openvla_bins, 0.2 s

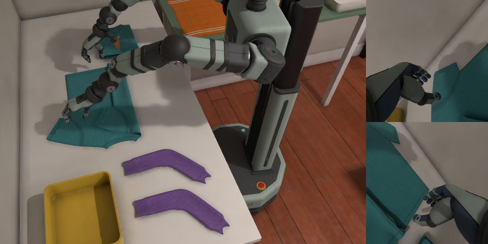R -371 -269 1426, 5 62 78, -96 26 -15, 40, tips 13 13 104, 17 65 105, 3 66 105, -10 66 102. L -386 -20 1225, -25 67 70, 92 -5 38, 40, tips 13 -13 105, 17 -65 105, 3 -66 106, -10 -66 103. Base. Camera 1001, 0 -64 -76

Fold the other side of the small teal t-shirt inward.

129 127 128 128 128 128 126 128 128 128 128 128 128 128 128 128 128 128 128 129 127 128 128 128 128 127 128 128 128 128 128 128 128 128 128 128 128 128 131 129 128
